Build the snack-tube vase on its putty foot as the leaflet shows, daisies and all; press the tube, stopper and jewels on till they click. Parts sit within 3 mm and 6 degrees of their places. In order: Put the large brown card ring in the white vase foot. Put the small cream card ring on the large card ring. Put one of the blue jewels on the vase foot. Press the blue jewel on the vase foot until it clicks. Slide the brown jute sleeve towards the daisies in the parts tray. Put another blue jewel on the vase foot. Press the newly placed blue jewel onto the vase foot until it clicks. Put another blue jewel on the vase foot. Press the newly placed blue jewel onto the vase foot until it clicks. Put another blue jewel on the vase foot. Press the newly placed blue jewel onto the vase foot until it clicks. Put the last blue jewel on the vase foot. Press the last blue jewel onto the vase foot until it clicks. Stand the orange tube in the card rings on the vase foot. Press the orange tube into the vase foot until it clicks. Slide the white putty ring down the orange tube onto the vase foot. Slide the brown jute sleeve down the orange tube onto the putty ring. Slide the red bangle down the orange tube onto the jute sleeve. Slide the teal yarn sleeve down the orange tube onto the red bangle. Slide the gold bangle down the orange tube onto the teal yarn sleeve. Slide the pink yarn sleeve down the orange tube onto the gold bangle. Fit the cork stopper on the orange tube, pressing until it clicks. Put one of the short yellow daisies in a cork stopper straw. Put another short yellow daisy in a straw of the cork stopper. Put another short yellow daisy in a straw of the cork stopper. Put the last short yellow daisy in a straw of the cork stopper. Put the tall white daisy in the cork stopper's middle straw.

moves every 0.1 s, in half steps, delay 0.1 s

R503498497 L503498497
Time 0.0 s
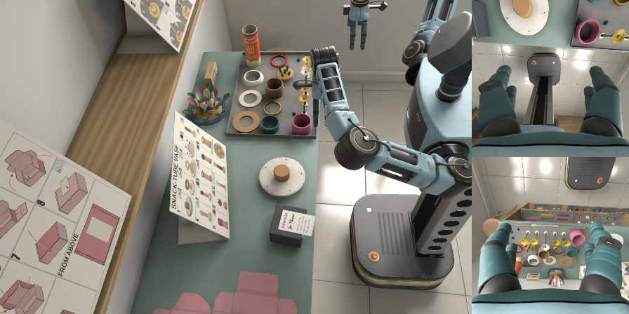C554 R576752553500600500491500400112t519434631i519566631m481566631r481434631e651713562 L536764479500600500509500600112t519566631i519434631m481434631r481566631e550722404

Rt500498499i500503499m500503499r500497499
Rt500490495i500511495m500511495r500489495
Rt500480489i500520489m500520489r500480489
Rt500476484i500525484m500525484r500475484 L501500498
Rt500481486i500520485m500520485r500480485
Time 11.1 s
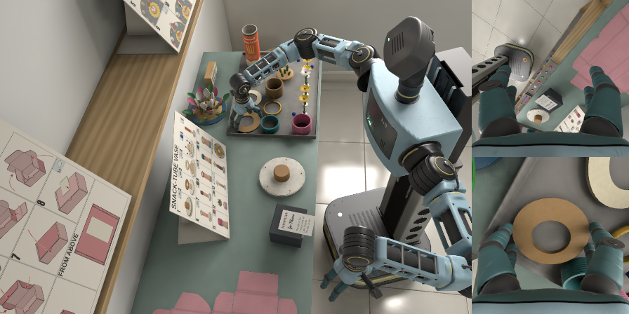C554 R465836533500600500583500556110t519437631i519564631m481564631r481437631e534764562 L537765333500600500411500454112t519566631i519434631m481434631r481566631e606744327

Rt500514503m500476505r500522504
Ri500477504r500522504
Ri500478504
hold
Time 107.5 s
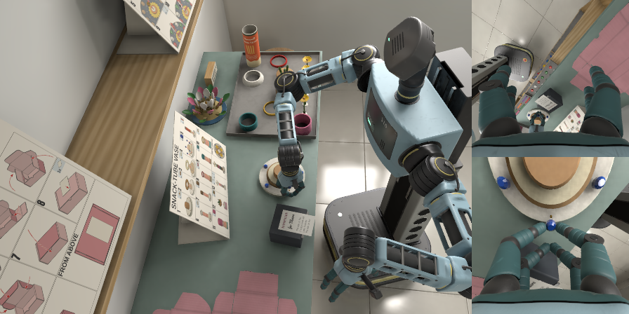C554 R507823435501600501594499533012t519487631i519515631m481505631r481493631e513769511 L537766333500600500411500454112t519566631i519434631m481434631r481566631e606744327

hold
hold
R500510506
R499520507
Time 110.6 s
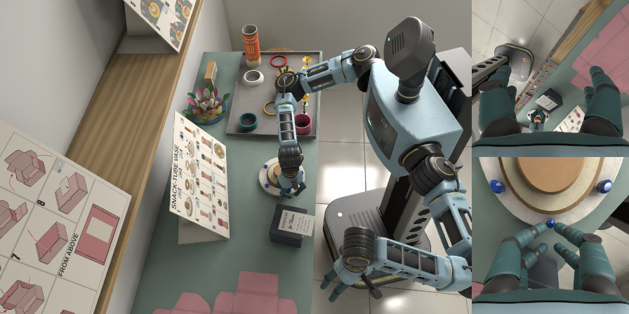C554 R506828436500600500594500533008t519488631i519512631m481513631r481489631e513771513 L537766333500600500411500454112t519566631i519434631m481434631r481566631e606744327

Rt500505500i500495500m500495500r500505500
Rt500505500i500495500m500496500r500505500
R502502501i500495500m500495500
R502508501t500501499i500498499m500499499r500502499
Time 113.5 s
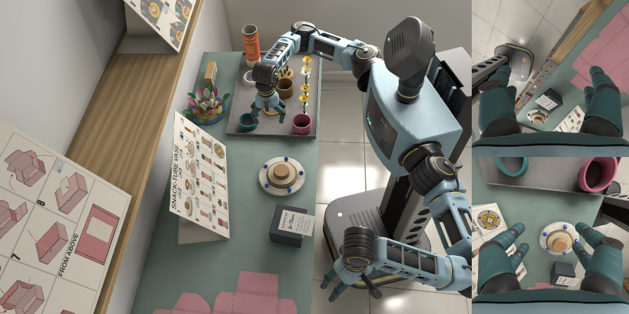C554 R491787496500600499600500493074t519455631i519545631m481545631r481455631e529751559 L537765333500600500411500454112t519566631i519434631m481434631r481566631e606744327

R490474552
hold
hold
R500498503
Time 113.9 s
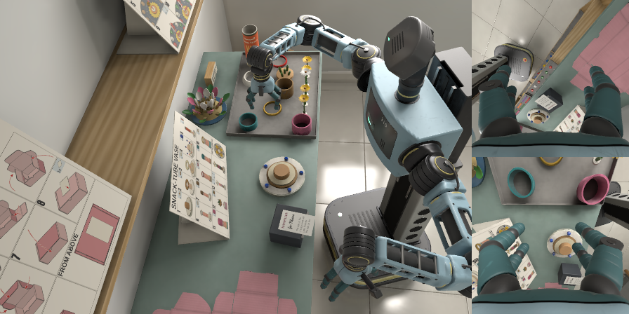C554 R488781506500600499599500487074t519455631i519545631m481545631r481455631e534750564 L537765333500600500411500454112t519566631i519434631m481434631r481566631e606744327

hold
hold
B499497500
B496487500
B491474500
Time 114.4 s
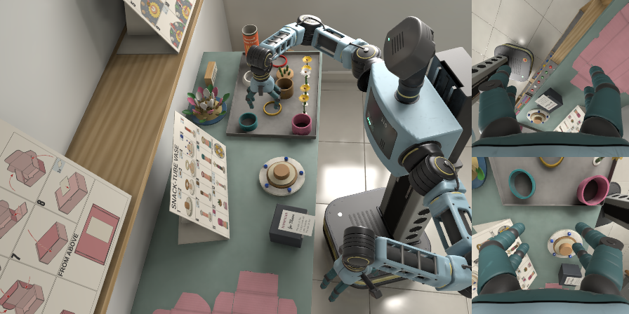C554 R488781507500600500599501486074t519455631i519545631m481545631r481455631e534750564 L537766333500600500411500454112t519566631i519434631m481434631r481566631e606744327

B487461500
B484452500
B482446500
B481444500
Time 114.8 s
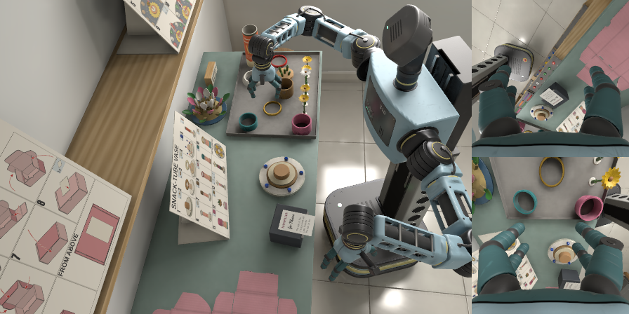C554 R491781527499600500599501486074t519455631i519545631m481545631r481455631e537749587 L540765353500600500411500454112t519566631i519434631m481434631r481566631e609744350

B482446501
B484451501
B487460500
B491472500
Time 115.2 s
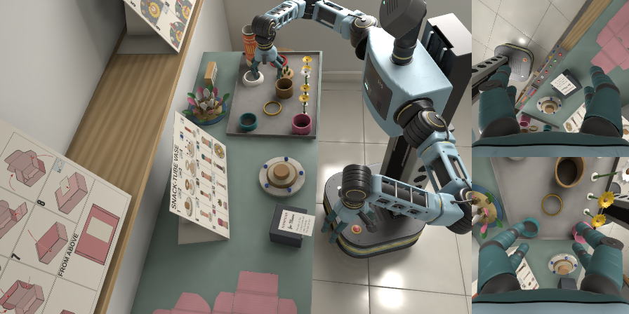C554 R493781548499600500599501487074t519455631i519545631m481545631r481455631e539750604 L543765375500600500411500454112t519566631i519434631m481434631r481566631e611744368

B495486500
hold
hold
hold
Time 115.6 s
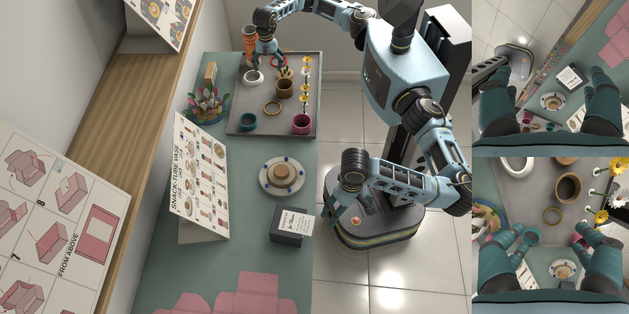C554 R494781556500600500599500487074t519455631i519545631m481545631r481455631e540750612 L544765383500600500411500454112t519566631i519434631m481434631r481566631e612744376

hold
hold
hold
hold
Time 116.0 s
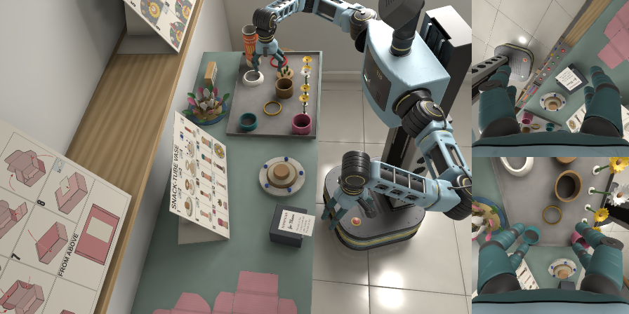C554 R494781555499600500599501487074t519455631i519545631m481545631r481455631e540750612 L544765382500600500411500454112t519566631i519434631m481434631r481566631e612744376

hold
hold
hold
R502498507
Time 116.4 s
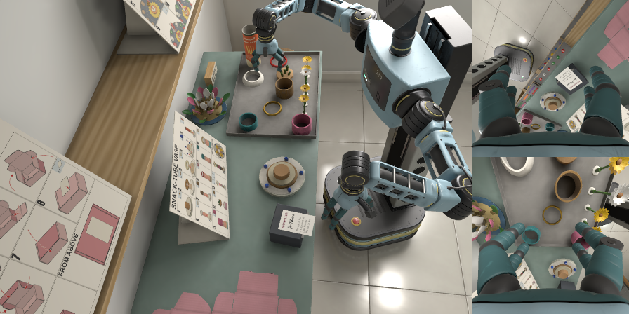C554 R494781555500600500599500487074t519455631i519545631m481545631r481455631e540750612 L544766382500600500411500454112t519566631i519434631m481434631r481566631e612744376

R494496532500506500500
R485492564500512500500
R477490598500520500500
R471486623500524500500
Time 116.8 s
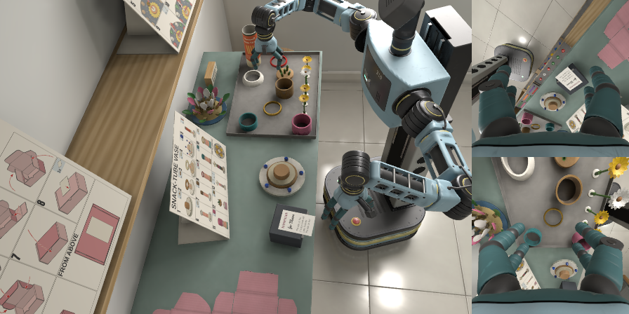C554 R493781560500600500599500484074t519455631i519545631m481545631r481455631e542749614 L544766382500600500411500454112t519566631i519434631m481434631r481566631e612744376

R468486636500528500500
R467484640500528500500
R467484640502528501500
R467484640502528501500
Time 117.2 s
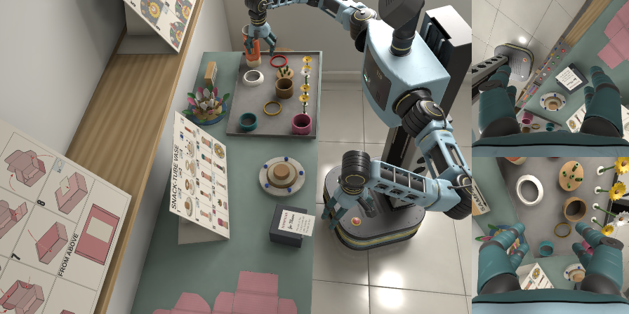C554 R487779581500600499595500469074t519455631i519545631m481545631r481455631e549748619 L544765382500600500411500454112t519566631i519434631m481434631r481566631e612744376

R467488640502528501500
R467490643503528500500
R467498640503528500500
R469508632503528500500
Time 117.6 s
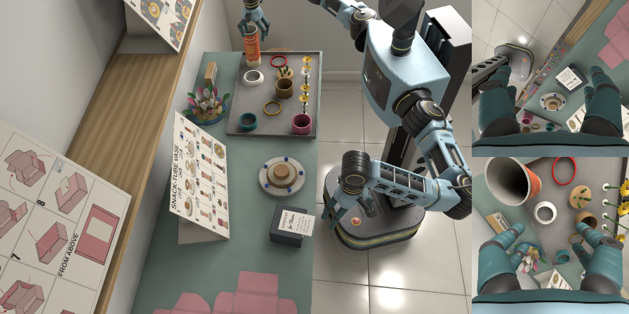C554 R481776604500600499589499455074t519455631i519545631m481545631r481455631e552747620 L544765382500600500411500454112t519566631i519434631m481434631r481566631e612744376

R476522605502522501500
R485532574503516503500
R492528540
R497516519
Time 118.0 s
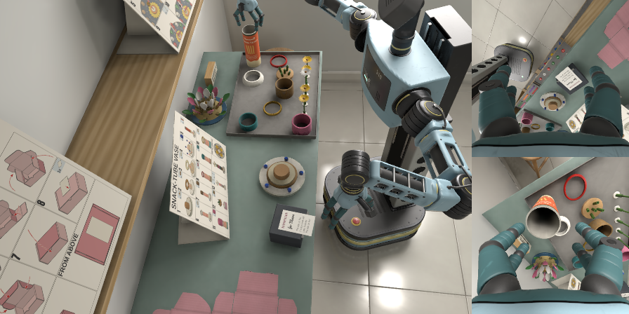C554 R477780624501600498582499443074t519455631i519545631m481545631r481455631e549748619 L544765382500600500411500454112t519566631i519434631m481434631r481566631e612744376

hold
hold
hold
hold
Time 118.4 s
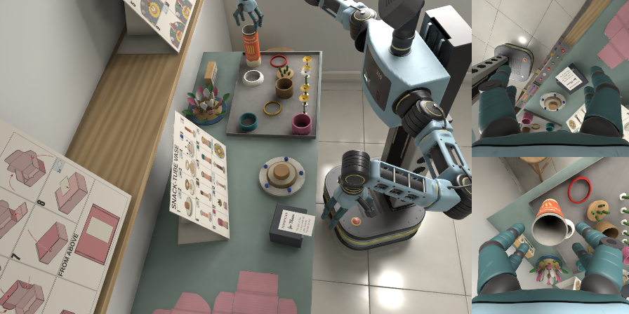C554 R476781625500600500581500442074t519455631i519545631m481545631r481455631e550748619 L544765382500600500411500454112t519566631i519434631m481434631r481566631e612744376

hold
R503498497
hold
hold
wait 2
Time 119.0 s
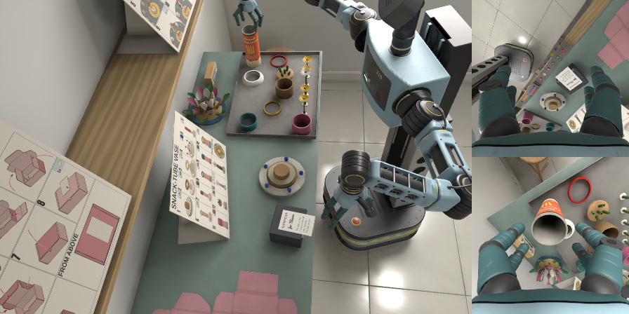C554 R476781625500600500581500442074t519455631i519545631m481545631r481455631e550748619 L544765382500600500411500454112t519566631i519434631m481434631r481566631e612744376

R503526500
R503552500
R502574501
R502580501
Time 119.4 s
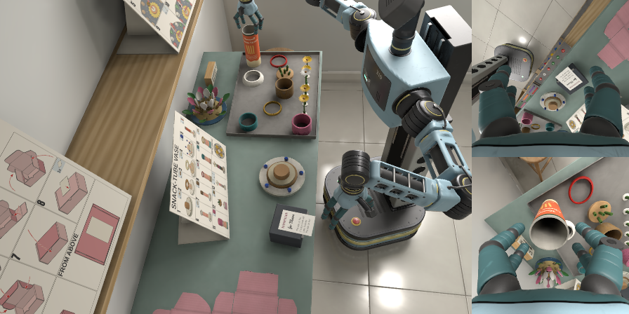C554 R476787625500600500581500442074t519455631i519545631m481545631r481455631e550749620 L544765382500600500411500454112t519566631i519434631m481434631r481566631e612744376

R502568501500500500500
R503552500
R503530500
hold
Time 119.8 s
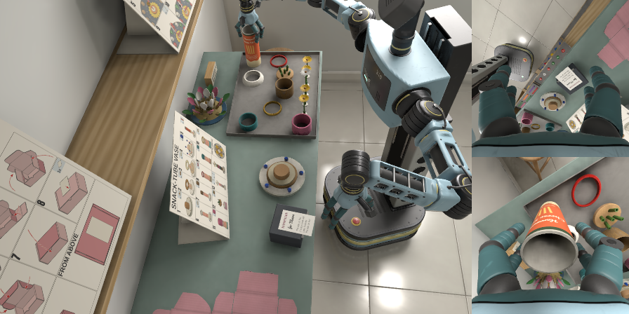C554 R476798625500600500581500442074t519455631i519545631m481545631r481455631e552751621 L544765382500600500411500454112t519566631i519434631m481434631r481566631e612744376

hold
Rt500506500i500494500m500494500r500506500
Rt500512500i500488500m500488500r500512500
Rt500512500m500488500r500512500
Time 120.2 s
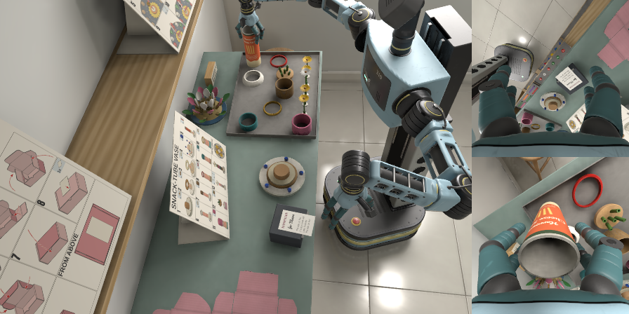C554 R476799625500600500581500442069t519457631i519543631m481543631r481457631e552751621 L544765382500600500411500454112t519566631i519434631m481434631r481566631e612744376

Rt500502500i500497500m500496500r500503500
Rt500504499i500492499m500492499r500508499
Rt500505499i500490499m500489499r500511499
Rt500506499
Rt500506500i500490499m500489499r500512499
